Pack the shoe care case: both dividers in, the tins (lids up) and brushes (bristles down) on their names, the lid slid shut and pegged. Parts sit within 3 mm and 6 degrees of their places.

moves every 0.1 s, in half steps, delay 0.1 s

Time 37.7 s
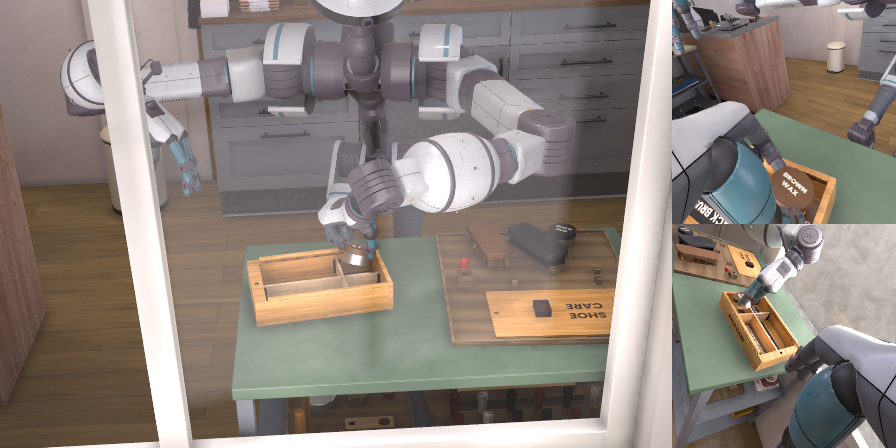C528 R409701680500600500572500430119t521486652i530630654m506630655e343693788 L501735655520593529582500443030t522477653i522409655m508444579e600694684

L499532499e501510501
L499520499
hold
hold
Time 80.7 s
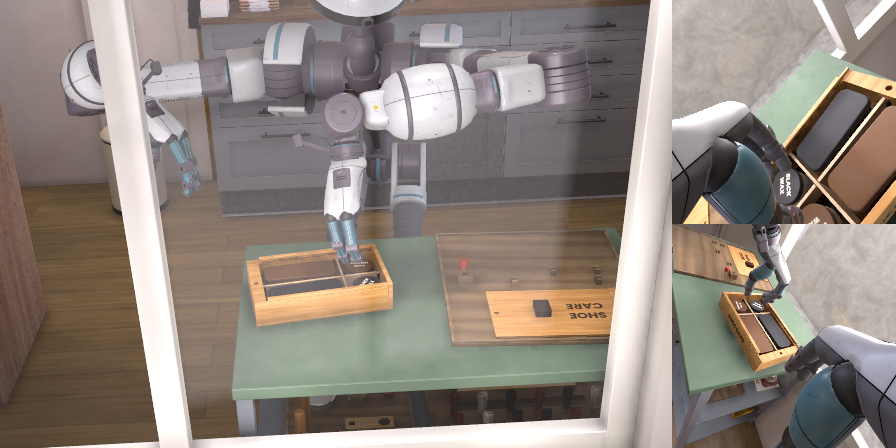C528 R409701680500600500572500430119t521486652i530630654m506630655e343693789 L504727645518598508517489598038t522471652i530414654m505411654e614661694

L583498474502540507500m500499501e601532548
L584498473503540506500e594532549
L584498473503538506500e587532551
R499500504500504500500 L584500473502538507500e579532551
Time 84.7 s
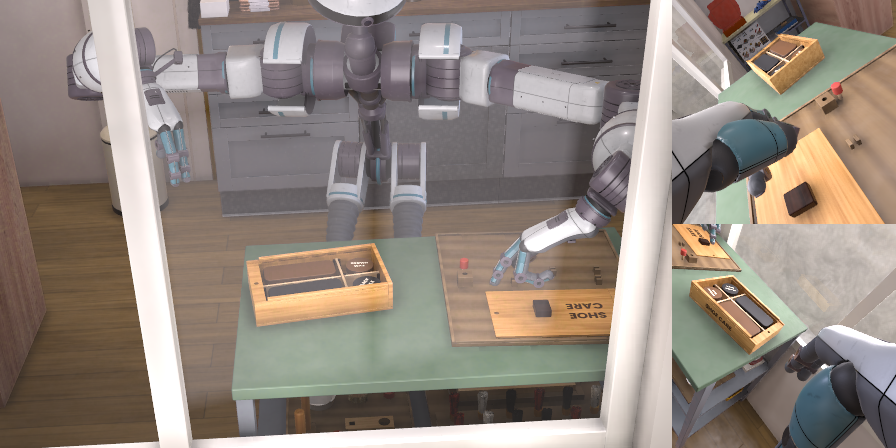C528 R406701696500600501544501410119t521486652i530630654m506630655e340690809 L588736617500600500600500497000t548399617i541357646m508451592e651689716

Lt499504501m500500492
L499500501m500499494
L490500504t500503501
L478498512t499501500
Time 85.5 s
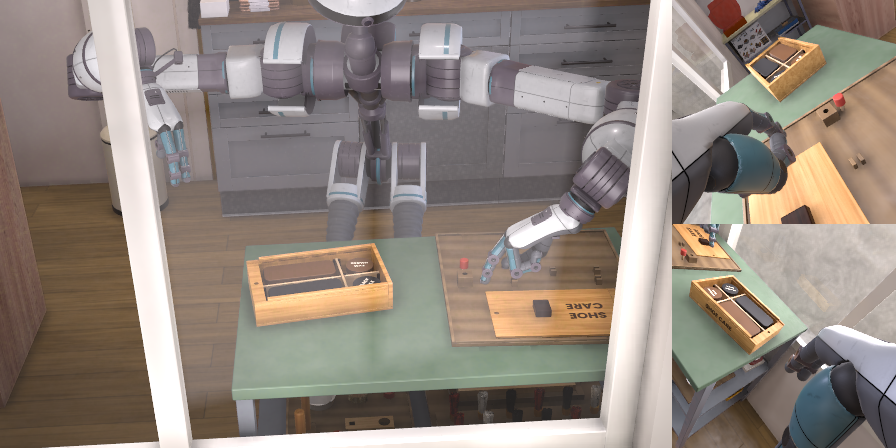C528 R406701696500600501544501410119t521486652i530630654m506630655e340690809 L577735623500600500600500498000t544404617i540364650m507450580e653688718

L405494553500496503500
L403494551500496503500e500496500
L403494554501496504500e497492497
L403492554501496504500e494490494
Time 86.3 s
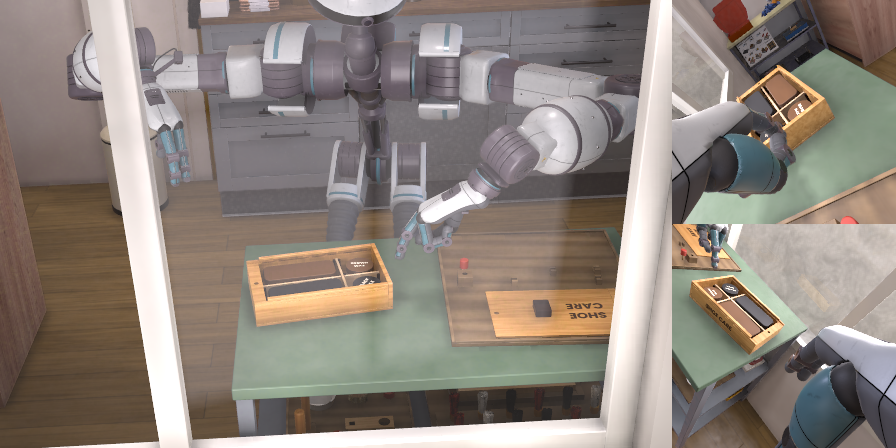C528 R406701696500600501544501410119t521486652i530630654m506630655e340690809 L540732643498600500600502504000t544404617i540364650m507450580e651686716

L424516541500496503500e481496482
L447538529
L473540513
L492536506500500503500
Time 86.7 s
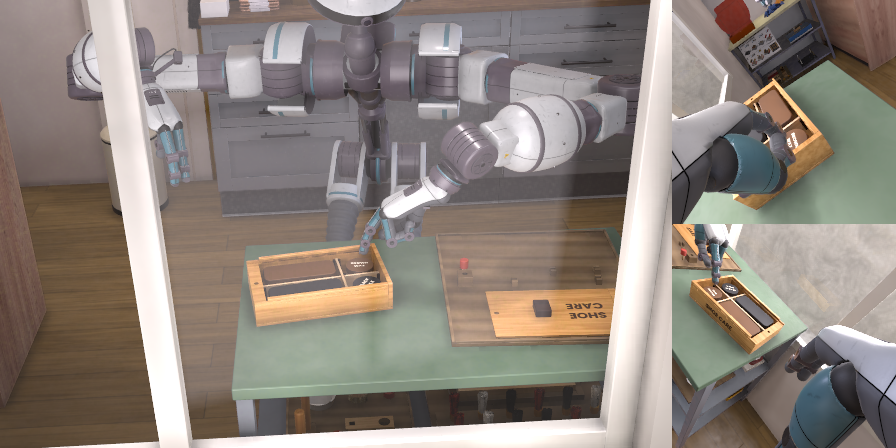C528 R406701696500600501544501410119t521486652i530630654m506630655e340690809 L524737652497600500600503507000t544404617i540364650m507450580e646685711

R500500500 L500520500
hold
hold
hold
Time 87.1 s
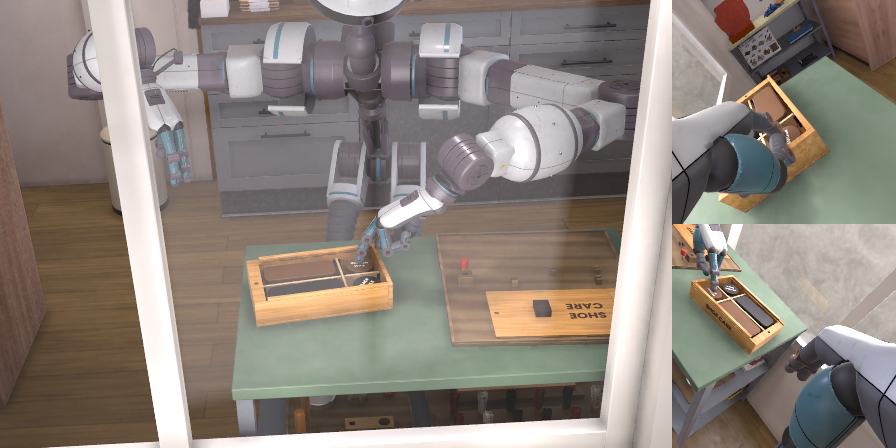C528 R406701696500600501544501410119t521486652i530630654m506630655e340690809 L523740653496600500600504507000t544404617i540364650m507450580e647687711

hold
L501502499
L501504499
L500506500
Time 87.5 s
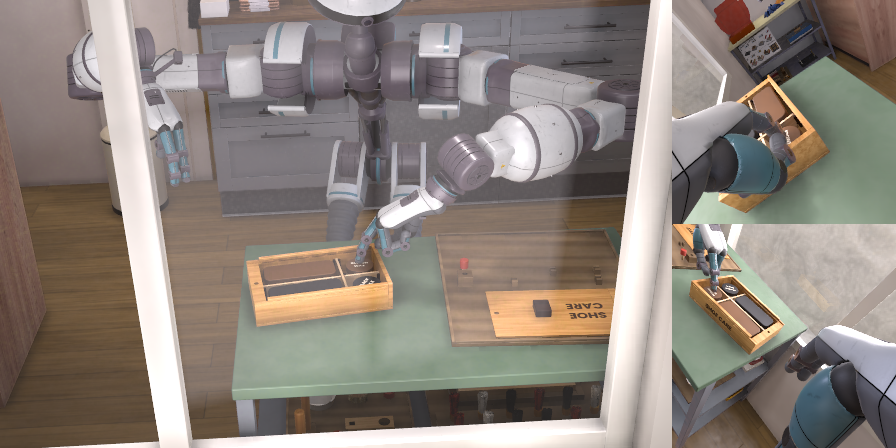C528 R406701696500600501544501410119t521486652i530630654m506630655e340690809 L523740653496600500600504507000t544404617i540364650m507450580e647687711

L500508500
L500508500
L500508500
L501510501
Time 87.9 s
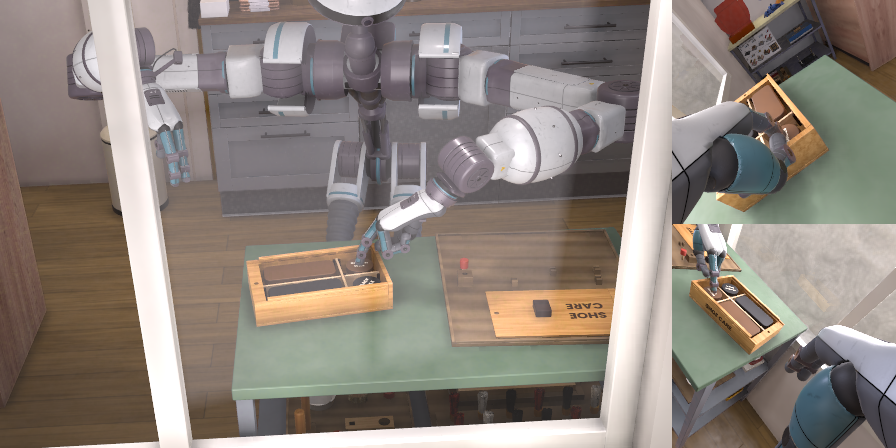C528 R406701696500600501544501410119t521486652i530630654m506630655e340690809 L523742653496600500600504507000t544404617i540363650m507450580e647688712

L500500500
Li500501500
hold
L500500500i500501500
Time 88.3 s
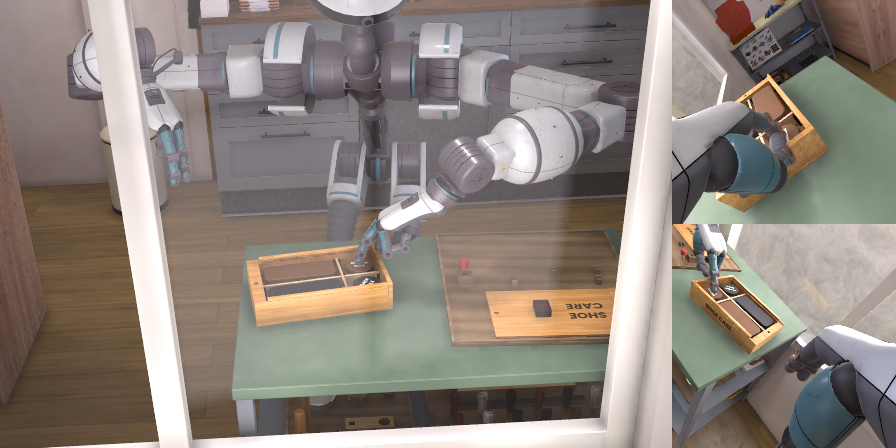C528 R406701696500600501544501410119t521486652i530630654m506630655e340690809 L523742652496600500600504507000t544404617i540363649m507450580e647688712

hold
hold
L500502500
L500504500
L500508500
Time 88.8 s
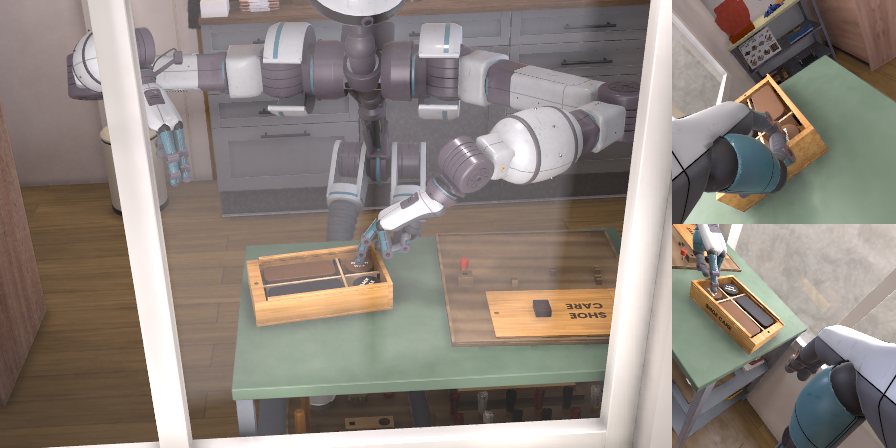C528 R406701696500600501544501410119t521486652i530630654m506630655e340690809 L523742653496600500600504507000t544404617i540364649m507450580e647688712

L500510500
L499510501
Li500502501
L496508501
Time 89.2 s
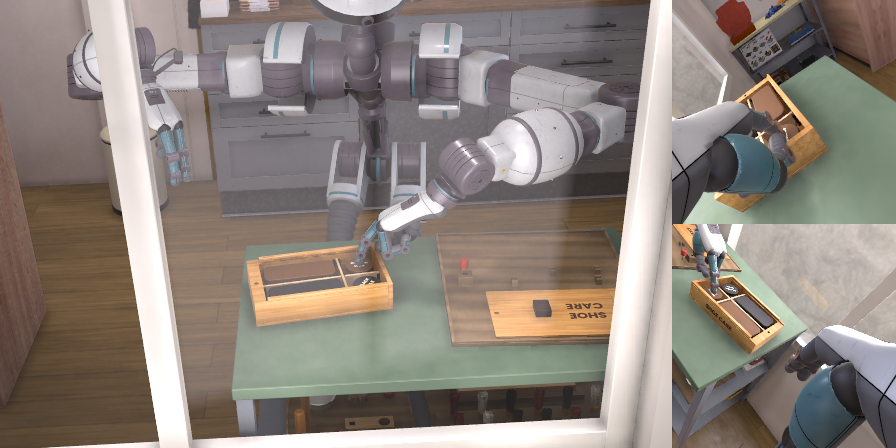C528 R406701696500600501544501410119t521486652i530630654m506630655e340690809 L523742653495600500600505507000t544404617i540363649m507450580e647689712

L494508503i501502501
Li501502501
hold
hold
hold
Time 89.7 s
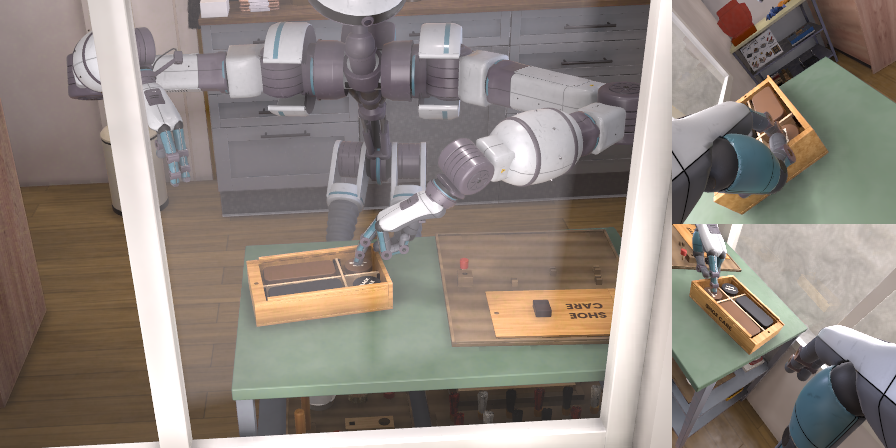C528 R406701696500600501544501410119t521486652i530630654m506630655e340690809 L522742653494600500600506507000t544404617i540364649m507450580e647689712

L499502501
L499496501
L499488501
L499474499
L500452492
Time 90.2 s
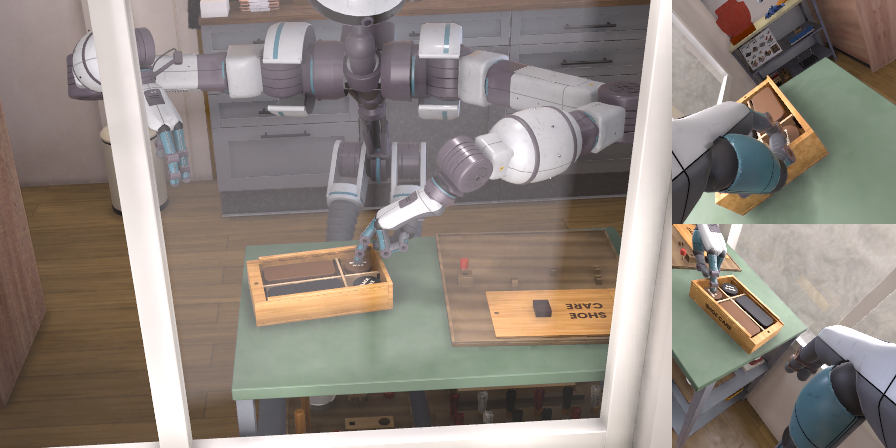C528 R406701696500600501544501410119t521486652i530630654m506630655e340690809 L522740653496600500600504507000t544404617i541365650m507450580e646688711

L501436479i500499500e487472490
L505450455e481476485
L506472433e474490478
L506492439e473500476
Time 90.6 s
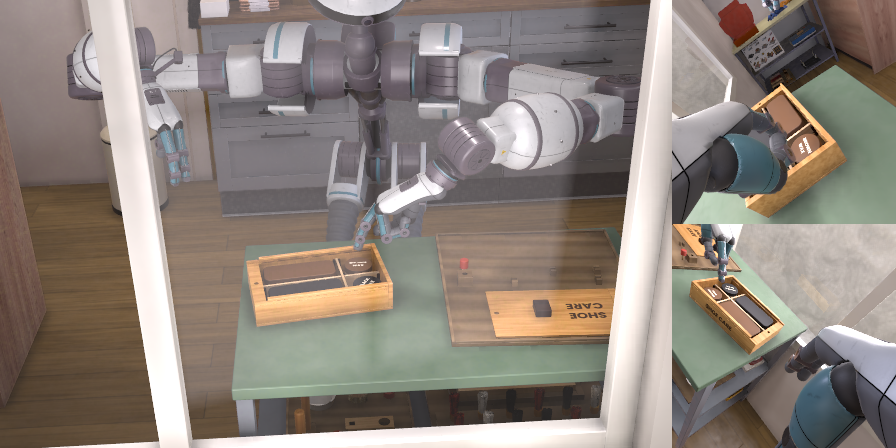C528 R406701696500600501544501410119t521486652i530630654m506630655e340690809 L523730647496600500600504507000t544404617i541364650m507450580e644684710

L502496458e480496483
L501500482e494500494
Re500500500
hold
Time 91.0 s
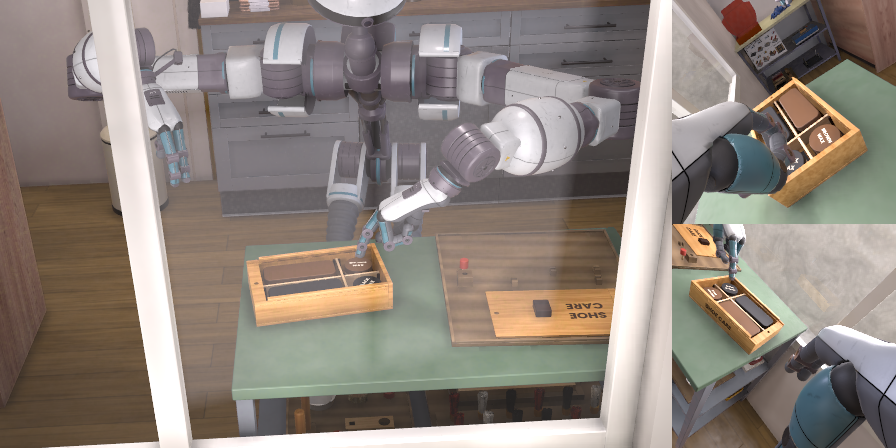C528 R406701696500600501544501410119t521486652i530630654m506630655e340690809 L523730639496600501600504507000t544404617i541364650m507450580e640684706

hold
L508508491500498500500
L512512481500496500500
L517532477500494500500
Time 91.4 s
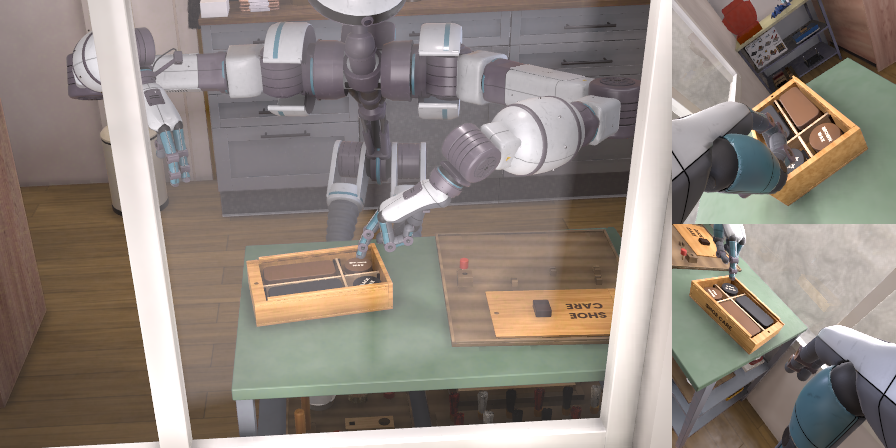C528 R406701696500600501544501410119t521486652i530630654m506630655e340690809 L524730638496600500600504508000t544404617i541364650m507450580e640683706

L514550480500494500500
L510550487
L503536494
L500518500
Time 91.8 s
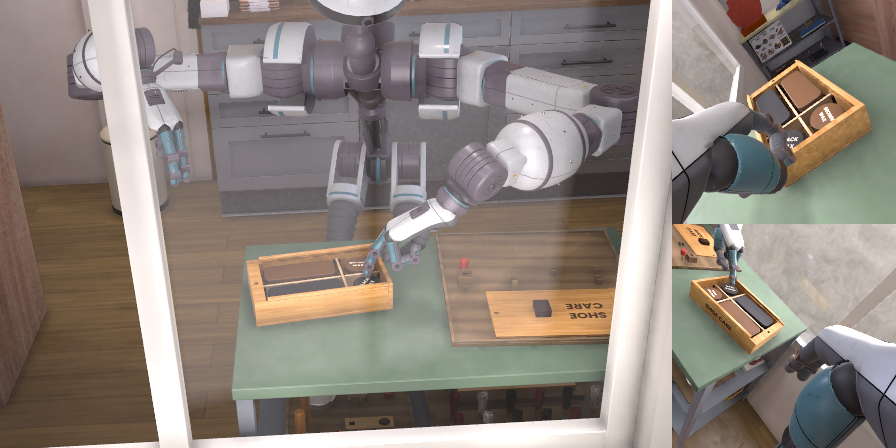C528 R406701696500600501544501410119t521486652i530630654m506630655e340690809 L526739635496600500599504511000t544404617i541364650m507450580e641687706

hold
hold
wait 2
L501502499
L500504500
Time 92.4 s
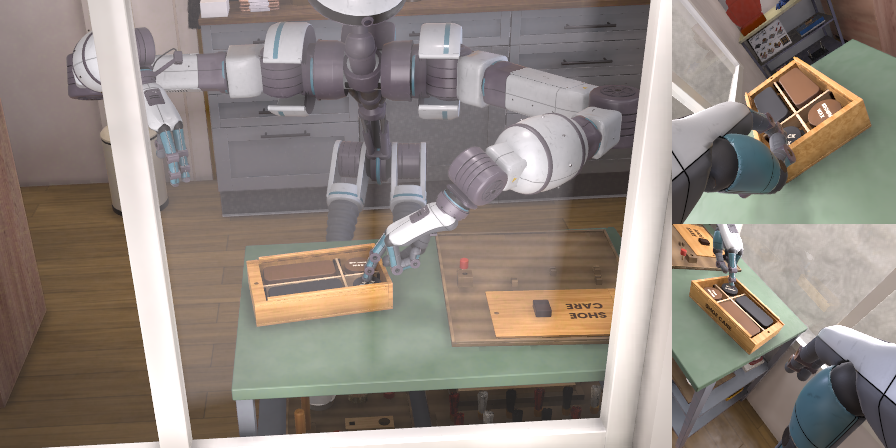C528 R406701696500600501544501410119t521486652i530630654m506630655e340690809 L526740635496600500599504511000t544404617i541364650m507450580e641689707

L500506500
L500508500
L500510500
L500510500
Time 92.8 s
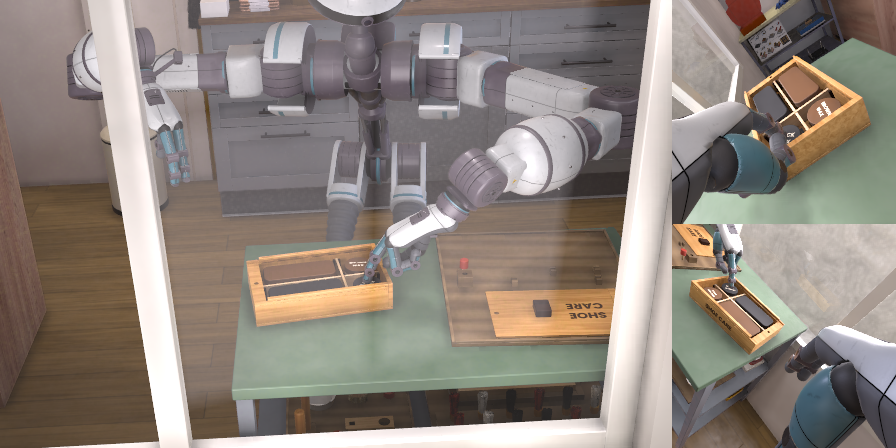C528 R406701696500600501544501410119t521486652i530630654m506630655e340690809 L527741635496600500599504511000t544404617i541364650m507450580e641689707

L500500500i499499499
hold
Li499500500
hold
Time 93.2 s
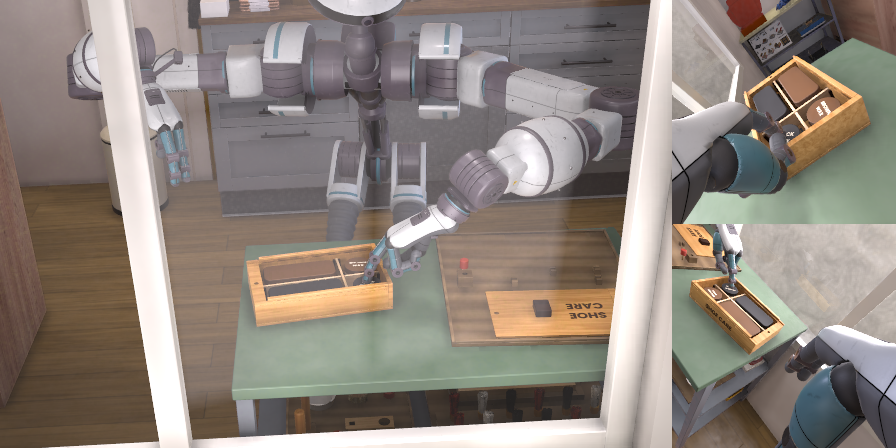C528 R406701696500600501544501410119t521486652i530630654m506630655e340690809 L527741635496600500599504511000t544404617i540363649m507450580e641689707

Li500501500
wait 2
L500502500
L500504500
L500506500i500501501
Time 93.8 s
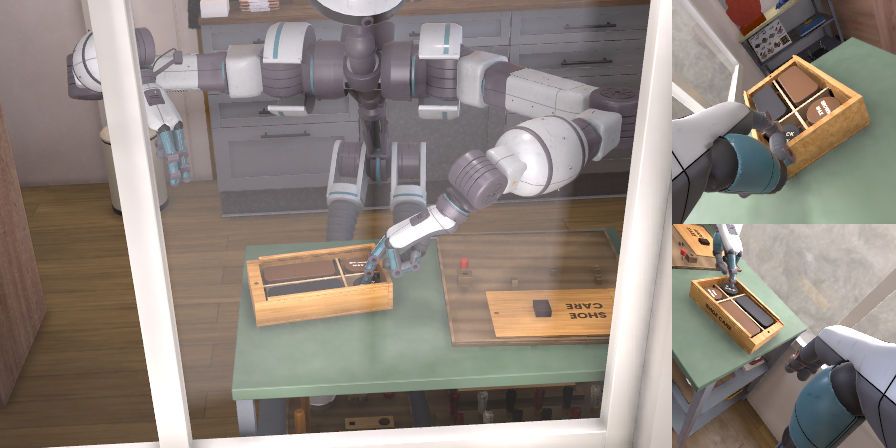C528 R406701696500600501544501410119t521486652i530630654m506630655e340690809 L526742635496600500599504511000t544404617i540364649m507450580e641690707

L500508500
L500508500499500499500
L497510500i501501501
L494510500
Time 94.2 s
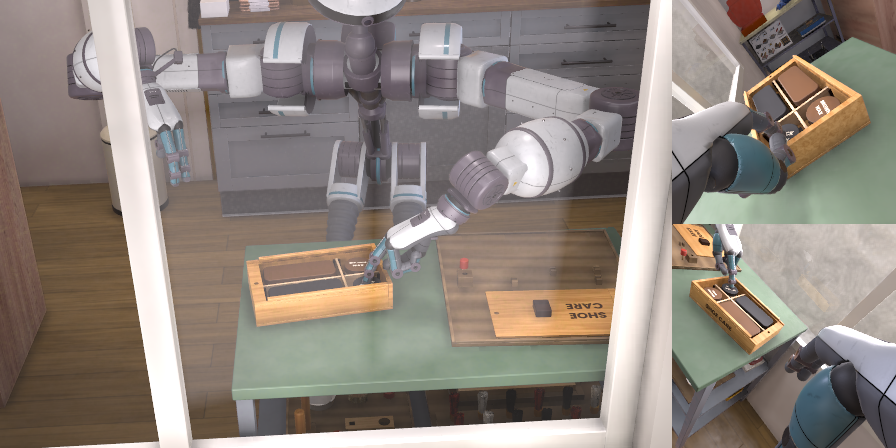C528 R406701696500600501544501410119t521486652i530630654m506630655e340690809 L527742635495600499599505511000t544404617i540363649m507450580e641690707

L494510500
L494510500i500501500
Li500502500
Li500501500
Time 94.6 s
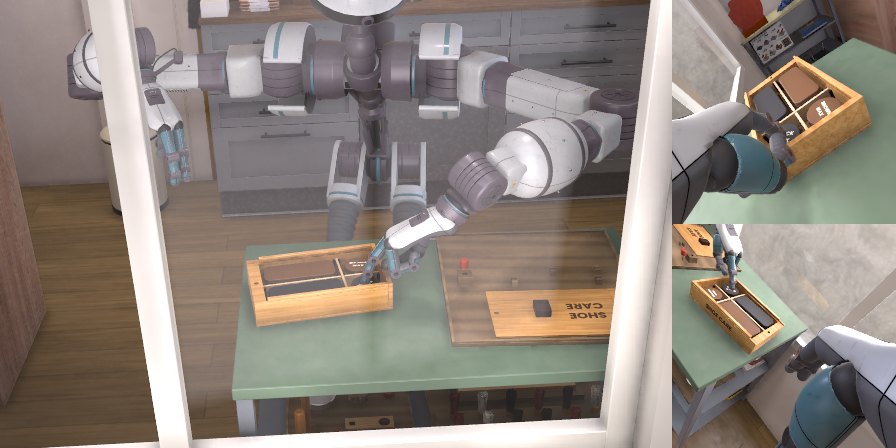C528 R406701696500600501544501410119t521486652i530630654m506630655e340690809 L526742635494600499599506511000t544404617i540363649m507450580e641690707

Li500502500
L500504500
L500500500i500502501
L500490500i500503502
L499478499
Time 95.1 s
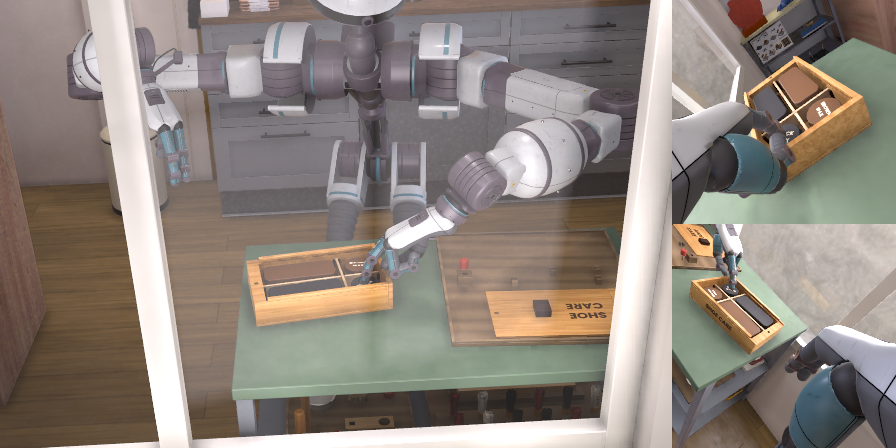C528 R406701696500600501544501410119t521486652i530630654m506630655e340690809 L526742635495600500599505511000t544404617i540363649m507450580e641690706

L500458494
L501438484i500499499e491474495
L505444463i500498499e478472485
L507464438e467482477
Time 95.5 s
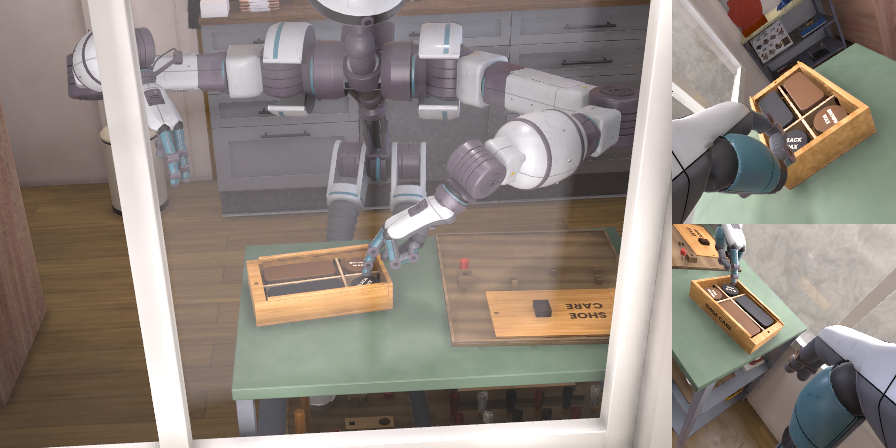C528 R406701696500600501544501410119t521486652i530630654m506630655e340690809 L526733633496600499599504511000t544404617i540366650m507450580e639686705

Re500502500 L507488435
L505498452
L504500476
hold
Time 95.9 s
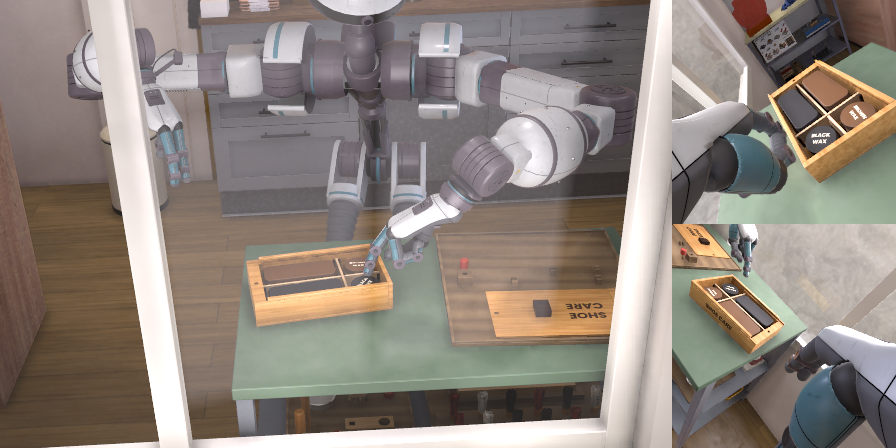C528 R406701696500600501544501410119t521486652i530630654m506630655e340690809 L527730622496600500599504511000t544404617i540364650m507450580e633686701

L501498501
hold
hold
hold
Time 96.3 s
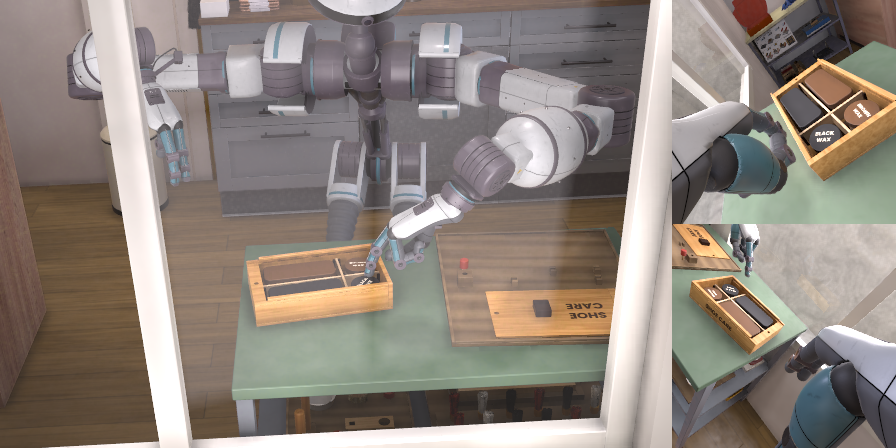C528 R406701696500600501544501410119t521486652i530630654m506630655e340690809 L527729621497600499599504511000t544404617i540364650m507450580e633686701

hold
L501500499
hold
hold
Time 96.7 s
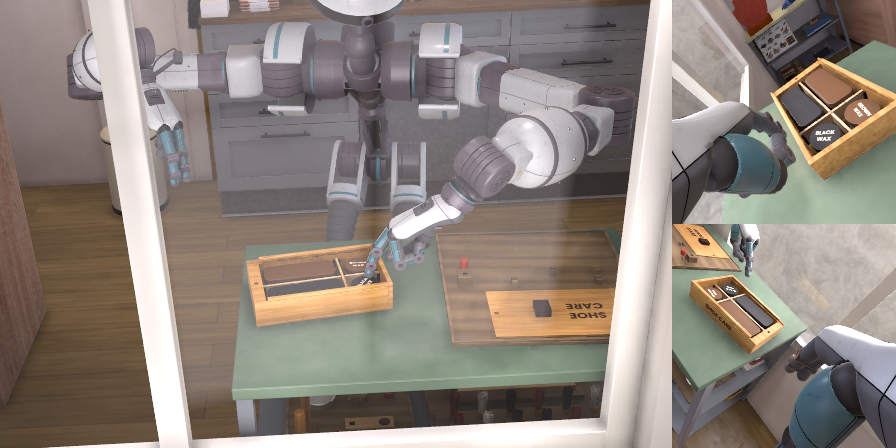C528 R406701696500600501544501410119t521486652i530630654m506630655e340690809 L527729621497600499599504511000t544404617i540364650m507450580e633686701

L486502503
L470502508e489496492
L442502514e473488482
L418502521500502500500e463492475
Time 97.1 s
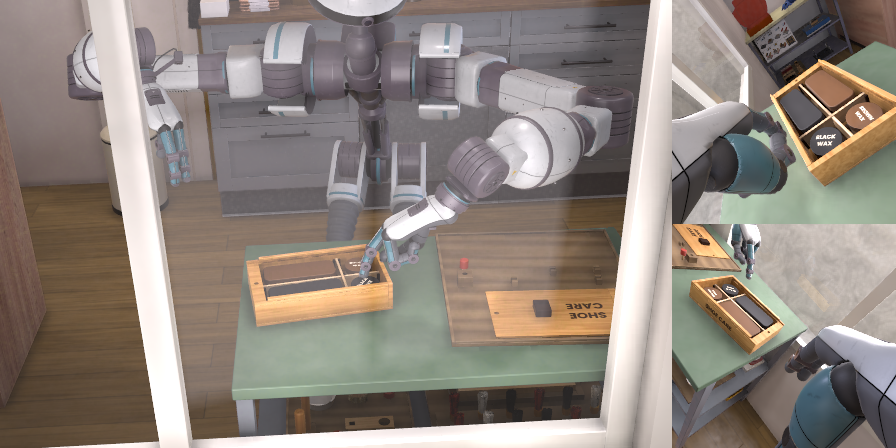C528 R406701696500600501544501410119t521486652i530630654m506630655e340690809 L524730622497600499599504511000t544404617i540364650m507450580e632686700

Re501498501 L397502526e451494470
L393510527500502500500e443494467
L407518522500502503500e453500474
L432542518501502501500e466514481
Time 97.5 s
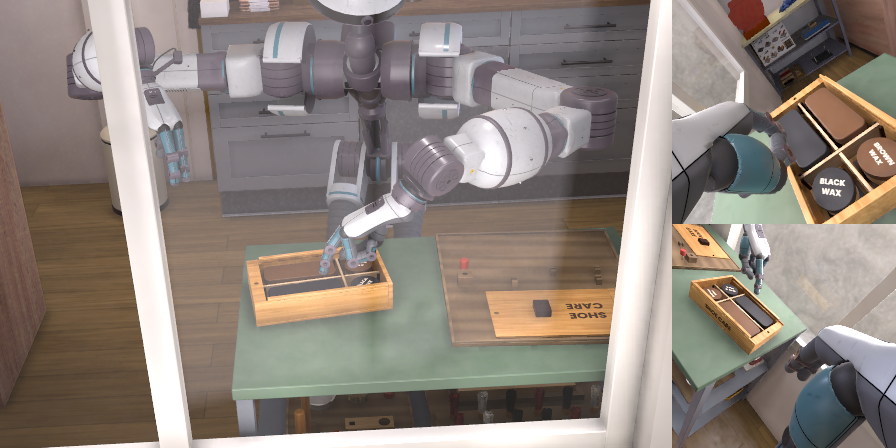C528 R406701696500600501544501410119t521486652i530630654m506630655e340690809 L501731628497600500600503509000t544404617i540364650m507450580e620684693

L466550509e484520490
L487536502
L500522500
hold
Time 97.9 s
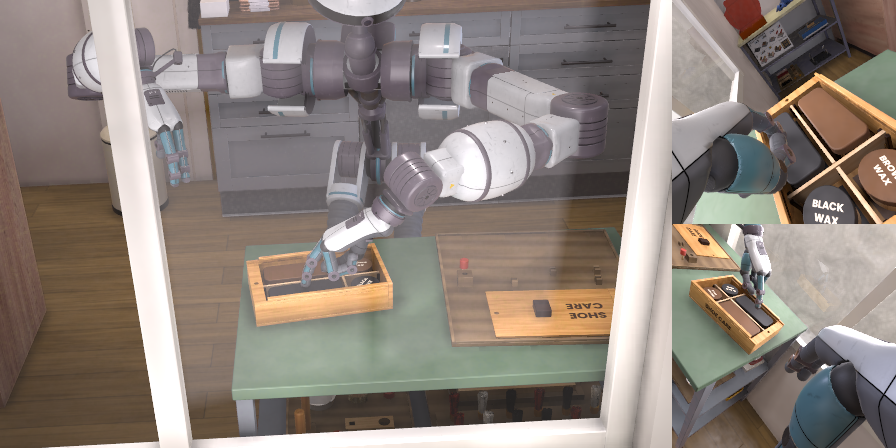C528 R406701696500600501544501410119t521486652i530630654m506630655e340690809 L497740629496600501600504509000t544404617i540364650m507450580e618687692

hold
hold
hold
hold
L501500501
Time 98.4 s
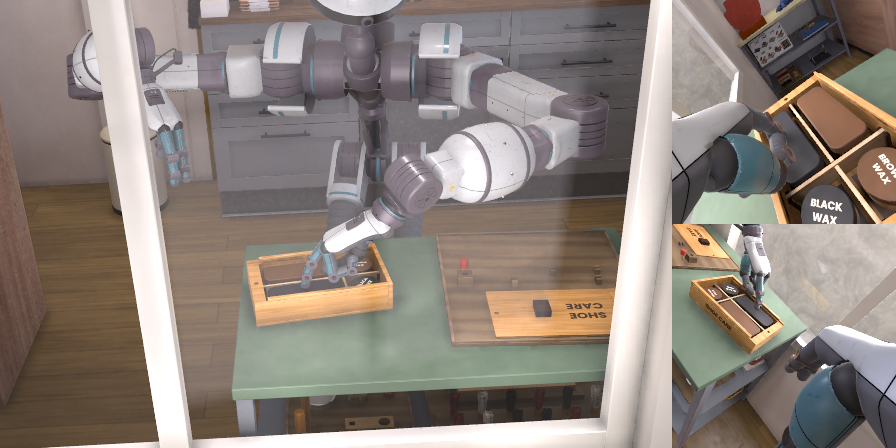C528 R406701696500600501544501410119t521486652i530630654m506630655e340690809 L497739629496600500600504509000t544404617i540364650m507450580e618687692

L501498501
hold
hold
hold
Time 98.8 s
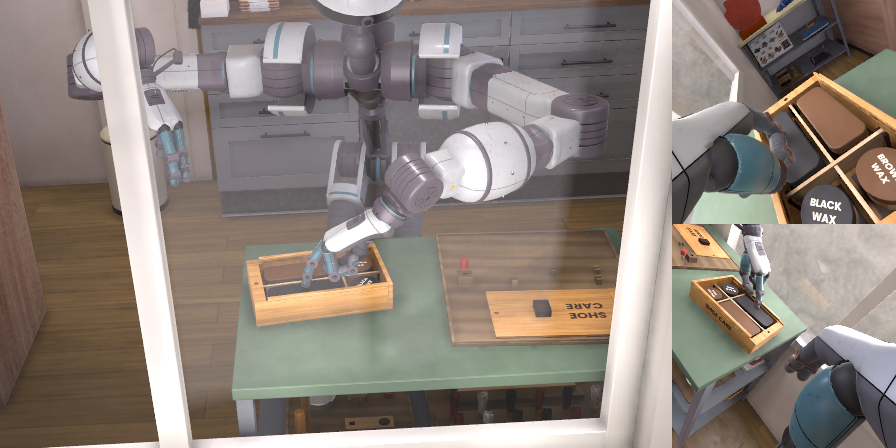C528 R406701696500600501544501410119t521486652i530630654m506630655e340690809 L497739629496600500600504509000t544404617i540364650m507450580e618687692

hold
L500502500
L500504500
L500506500
L500508500
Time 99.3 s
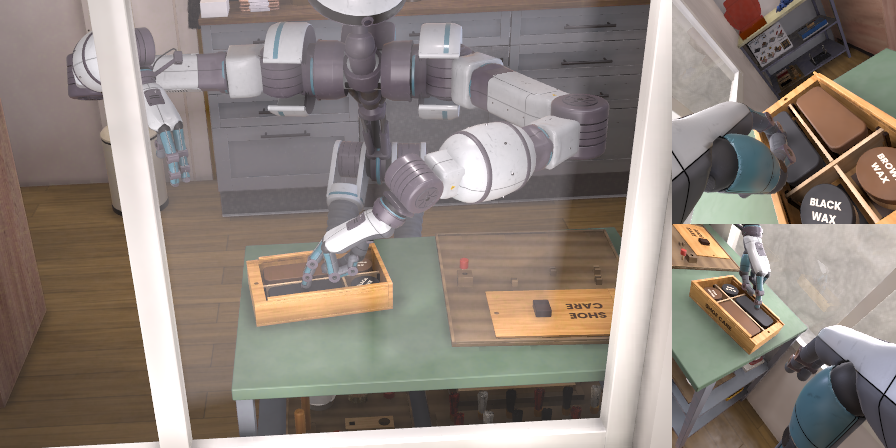C528 R406701696500600501544501410119t521486652i530630654m506630655e340690809 L497740629496600500600504509000t544404617i540364650m507450580e618687692

L500508500
L500510500
L500510500
L500500500
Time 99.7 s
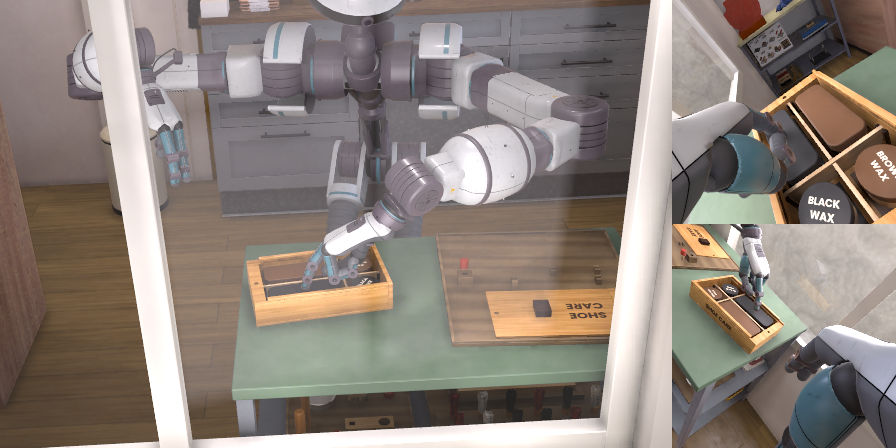C528 R406701696500600501544501410119t521486652i530630654m506630655e340690809 L497741629496600500600504509000t544404617i540363649m507450580e618688692

hold
hold
hold
hold
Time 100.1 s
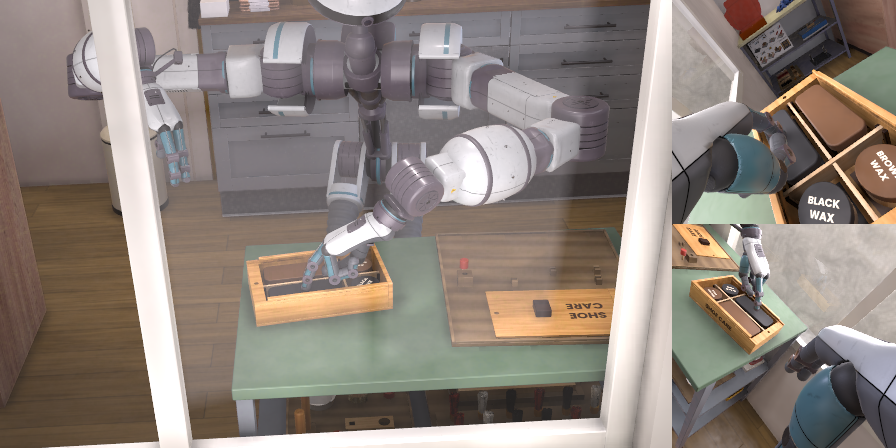C528 R406701696500600501544501410119t521486652i530630654m506630655e340690809 L497741629496600500600504509000t544404617i540364649m507450580e618688692

hold
L500502500
L499504501i499501500
L499508501
L500510500
L499510499
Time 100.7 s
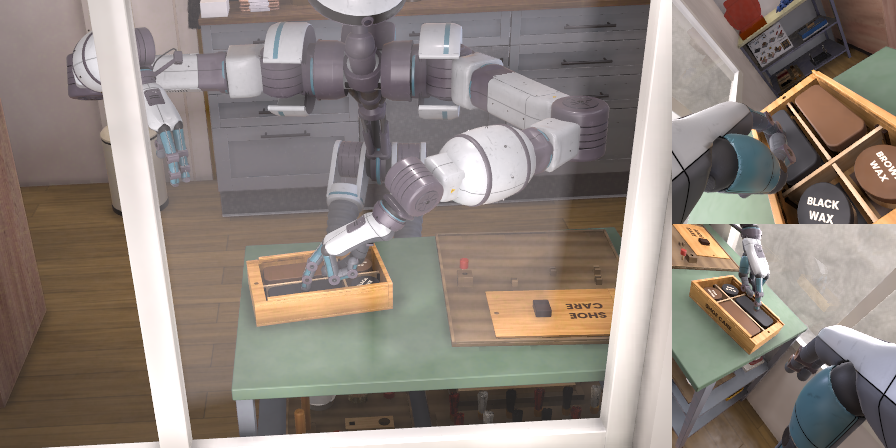C528 R406701696500600501544501410119t521486652i530630654m506630655e340690809 L497741629495600500599504509000t544404617i540364649m507450580e618689692

L497510500i500501501
L494510500i500502501
L494510500
L494510500
